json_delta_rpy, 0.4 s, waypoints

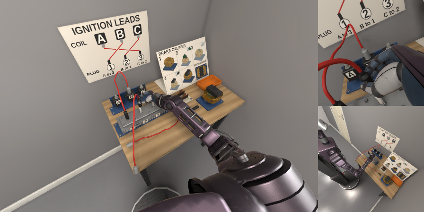R 567 -115 169, 28 84 -46, 94 -35 -6, 12, tips 13 26 104, 19 50 105, 5 51 103, -9 36 47, -18 35 43. Base. Head -23 51. Camera 120 -33 675, 57 -25 -78, -40 -92 0

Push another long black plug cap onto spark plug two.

{"arm": {"position": {"x": -0.8, "y": 0.9, "z": -3.8}, "rotation": {"roll": 0.8, "pitch": -0.3, "yaw": 0.0}, "grip": 0.00, "thumb": {"thumb_x": 4.1, "thumb_y": 13.6, "thumb_z": -4.1}, "index": {"index_x": -1.4, "index_y": -9.5, "index_z": -3.3}, "middle": {"middle_x": -0.2, "middle_y": -3.2, "middle_z": -1.3}, "ring": {"ring_x": 0.3, "ring_y": -0.2, "ring_z": 0.0}, "little": {"little_x": 0.4, "little_y": 0.0, "little_z": 0.0}}, "base": {"forward": 0.1, "left": 0.1, "turn_left": 0.0}, "head": {"pan": 0.1, "tilt": -0.1}}
